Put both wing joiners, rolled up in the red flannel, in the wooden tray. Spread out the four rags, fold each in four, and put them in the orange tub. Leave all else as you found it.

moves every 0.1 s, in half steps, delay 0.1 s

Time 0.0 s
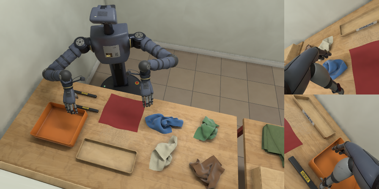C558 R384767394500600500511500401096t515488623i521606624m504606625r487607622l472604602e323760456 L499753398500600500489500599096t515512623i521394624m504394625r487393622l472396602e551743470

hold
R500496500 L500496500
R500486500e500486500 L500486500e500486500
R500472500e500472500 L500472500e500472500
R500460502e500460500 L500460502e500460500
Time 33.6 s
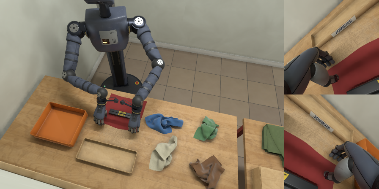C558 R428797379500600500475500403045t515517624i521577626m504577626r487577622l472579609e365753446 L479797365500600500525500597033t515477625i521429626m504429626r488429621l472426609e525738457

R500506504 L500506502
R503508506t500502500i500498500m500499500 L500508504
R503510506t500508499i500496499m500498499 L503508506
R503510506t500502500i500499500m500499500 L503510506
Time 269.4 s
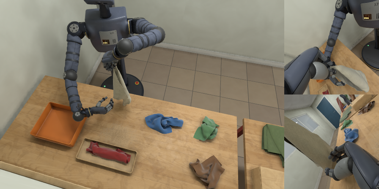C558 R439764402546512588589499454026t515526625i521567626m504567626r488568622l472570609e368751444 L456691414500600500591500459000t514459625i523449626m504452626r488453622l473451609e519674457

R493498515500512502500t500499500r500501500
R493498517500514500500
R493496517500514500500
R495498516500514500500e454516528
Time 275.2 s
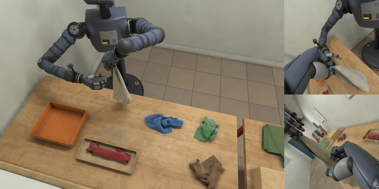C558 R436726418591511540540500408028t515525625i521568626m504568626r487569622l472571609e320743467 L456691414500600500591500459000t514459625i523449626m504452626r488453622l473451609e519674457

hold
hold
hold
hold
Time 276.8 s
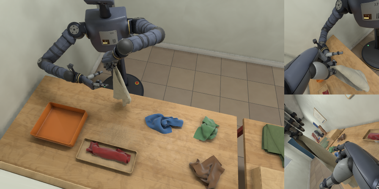C558 R436726418591511540540500408072t515488623i515606624m506544576r490540571l478539562e320743467 L456691414500600500591500459000t514459625i523449626m504452626r488453622l473451609e519674457

R502496500500502500500t500515502i500491502m500500499
R504488502500504500500t500517502i500488502
R506482503500506502500t500513500i500485501r500500499
R508476505500508502500t500509499i500488500
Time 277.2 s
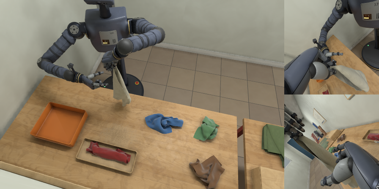C558 R436725418592511538539500408055t515500625i515597625m506543574r490540567l478539560e320742467 L456691413500600500591500459000t514459625i523449626m504452626r488453622l473451609e519674457

R510472505500510500500t500511500i500490500
R510470505500510500500t500514500i500489500
R508470505500510500500t500513500i500489500
R508470505500510500500t500510500i500489500
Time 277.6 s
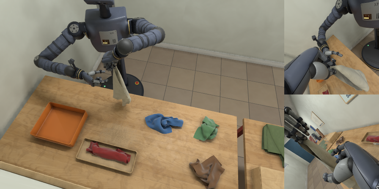C558 R439719419594512532532500405034t515514625i515582626m506544574r490540567l478539559e318734464 L456691414500600500591500459000t514459625i523449626m504452626r488453622l473451609e519674457

R511470507502510500500t500508500i500487500
R511470507502510500500t500509500i500487500
R510470505500510500500t500509500i499493500
R510470505500512500500t500504500i500495500e513502487
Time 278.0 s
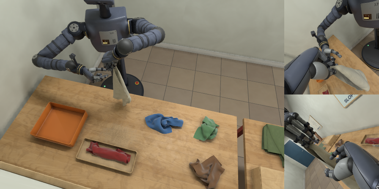C558 R441713420596512525525500403014t515526625i515567626m506544574r490540567l478539559e318731463 L456691414500600500591500459000t514459625i523449626m504452626r488453622l473451609e519674457

R510472505500510500500e513504487
R508474505500508500500t500503499i501493498m500500499r500500499
R508480503500506500500t500502500i500499500m501500500
R506484501500506500500i500501500m500500501
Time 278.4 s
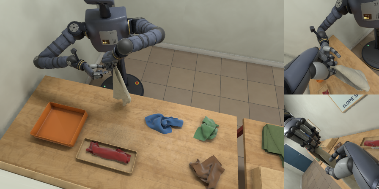C558 R443707420598512518518500402006t515531624i516561626m506544574r490540566l478539559e321732460 L456691414500600500591500459000t514459625i523449626m504452626r488453622l473451609e519674457

R502490502500504500500m500500501
hold
hold
hold
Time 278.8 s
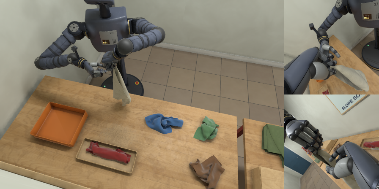C558 R444704421598512515515500401006t515532625i516561625m506544575r490540566l478539559e323733458 L456691414500600500591500459000t514459625i523449626m504452626r488453622l473451609e519674457

hold
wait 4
R504500502500502500500
R506500501500506500500
R510500503500508500500
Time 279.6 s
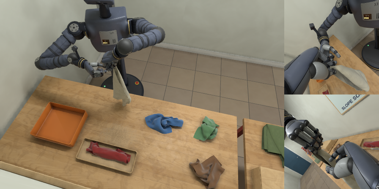C558 R444705421598512514514500401006t515532625i516561625m506544575r490540566l478539559e323733458 L456691414500600500591500459000t514459625i523449626m504452626r488453622l473451609e519674457

R510498503500510500500
R512498505500512500500
R512498503500512500500
R512498503500512500500
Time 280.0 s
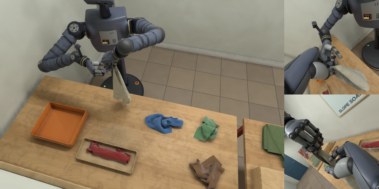C558 R446704421599512506506500400006t515532625i516561625m506544575r490540566l478539559e327737456 L456691414500600500591500459000t514459625i523449626m504452626r488453622l473451609e519674457

R512498505500512500500
R512498505500512500500
R512500503500512500500
R514500503500512500500
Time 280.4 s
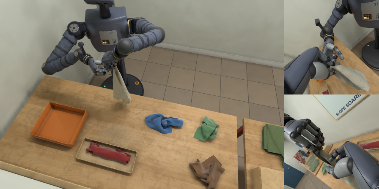C558 R449704421599512498498500400006t515532625i516561625m506544575r490540566l478539559e333740453 L456691414500600500591500459000t514459625i523449626m504452626r488453622l473451609e519674457

R518500504500512500500
R527498506500510500500e542506476
R533498505500508500500e546504474
R535500505500506500500e548506478
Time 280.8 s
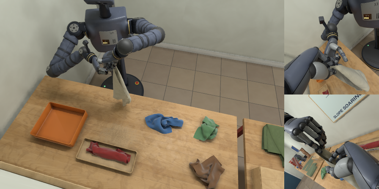C558 R453704422599512490490500401006t515532625i516561625m506544575r490540566l478539559e341743449 L456691414500600500591500459000t514459625i523449626m504452626r488453622l473451609e519674457

R533502505500506500500e545508482
R520514504498502500500
R508526501500498500500
R498532500500496500500
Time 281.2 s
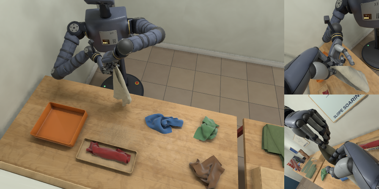C558 R459706423598512487487500401006t515532625i516561625m506544575r490540566l478539559e349745446 L457691414500600500591500459000t514459625i523449626m504452626r488453622l473451609e519674457

R494534501500496500500
R492534501500494500500
R492534501500494500500
R492532499500492500500
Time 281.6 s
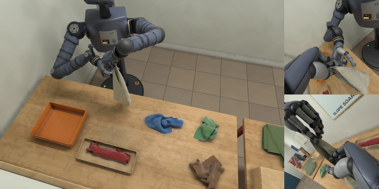C558 R458713423599512491491500400006t515532625i516561625m506544575r490540566l478539559e345749450 L456691414500600500591500459000t514459625i523449626m504452626r488453622l473451609e519674457

R490532499500492500500e466504521
R490534501500492500500
R490534501500490500500
R490534499500490500500
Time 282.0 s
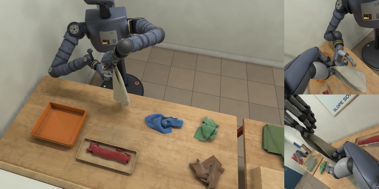C558 R456720423599512497497500400006t515532625i516561625m506544575r490540566l478539559e339751455 L456691414500600500591500459000t514459625i523449626m504452626r488453622l473451609e519675457

R492532499500492500500
R492530501500492500500
R492526501500492500500
R494520501
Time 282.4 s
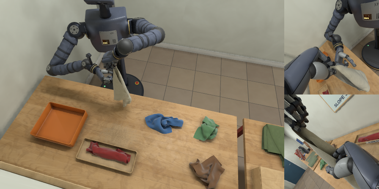C558 R454727423599512503503500400006t515532625i516561625m506544575r490540566l478539559e333752460 L456691414500600500591500459000t514459625i523449626m504452626r488453622l473451609e519674457

R496514500500496500500
hold
R500502500
hold
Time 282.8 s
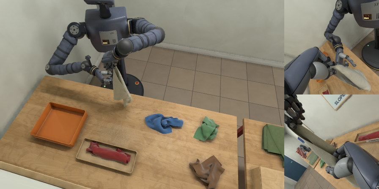C558 R453730423599512506506500400006t515532625i516561625m506544575r490540566l478539559e331752462 L456691414500600500591500459000t514459625i523449626m504452626r488453622l473451609e519674457

hold
hold
hold
R498508500500498500500
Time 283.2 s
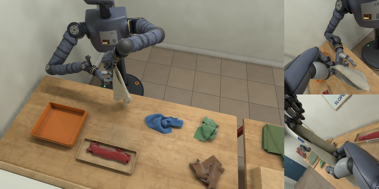C558 R453730423599512506506500400006t515532625i516561625m506544575r490540566l478539559e331752462 L456691414500600500591500459000t514459625i523449626m504452626r488453622l473451609e519674457

R498516500500496500500
R496524500500494500500
R494528501500492500500
R494532501500492500500
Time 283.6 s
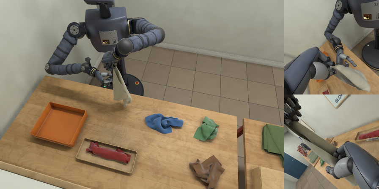C558 R453734423599512509509500400006t515532625i516561625m506544575r490540566l478539559e330752463 L456691414500600500591500459000t514459625i523449626m504452626r488453622l473451609e519674457

R494534501500492500500
R494536501500490500500
R494536501500490500500
R496534502500490500500
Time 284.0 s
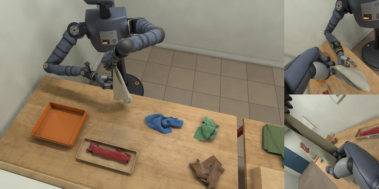C558 R452741424598512516516500401006t515532625i516561625m506544575r490540566l478539559e327751466 L456691414500600500591500459000t514459625i523449626m504452626r488453622l473451609e519674457

R494534503500490502500
R494534501500488502500
R496534500500488500500
R496534500500488500500
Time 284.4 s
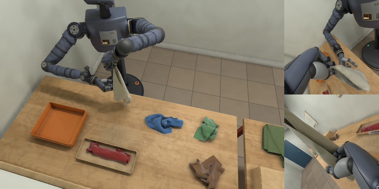C558 R450749424596512524524500403006t515532625i516561625m506544575r490540566l478539559e324748465 L456691414500600500591500459000t514459625i523449626m504452626r488453622l473451609e519674457

R496534502500488500500
R496534500500488500500
R496534502500488500500
R496532502500490500500
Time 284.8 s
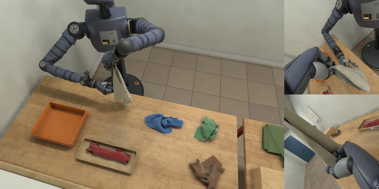C558 R450756425594512532533500406006t515532625i516561625m506544575r490540566l478539559e324743463 L456691414500600500591500459000t514459625i523449626m504452626r488453622l473451609e519674457

R496528502500490500500
R498520500500492502500
R498514500500494502500
hold
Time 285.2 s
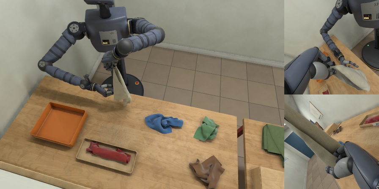C558 R449761425592512538539500408006t515532625i516561625m506544575r490540566l478539559e324739460 L456691414500600500591500459000t514459625i523449626m504452626r488453622l473451609e519674457

hold
R500500500
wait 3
R502500500t500506500i500495500
R502500498
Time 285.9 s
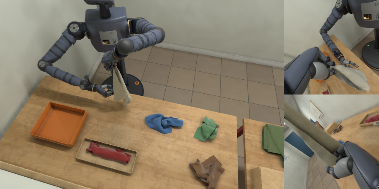C558 R449762425591513539540500408005t515532625i516561626m506544575r490540566l478539559e325739459 L456691414500600500591500459000t514459625i523449626m504452626r488453622l473451609e519674457

Rt500506500i500494500
R502498498t500506500i501494500
R502498498t500505500i501494500
Rt500506500i501494499
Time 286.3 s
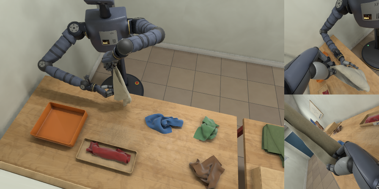C558 R449762425591513539540500408000t515539625i516555626m506544575r490540566l478539559e325739459 L456691414500600500591500459000t514459625i523449626m504452626r488453622l473451609e519674457

Rt500507499i501493498
R500500500i500496499
Rt501509497i501490497m500500499
Rt502514495i503484495m500500497r500500497l501501498
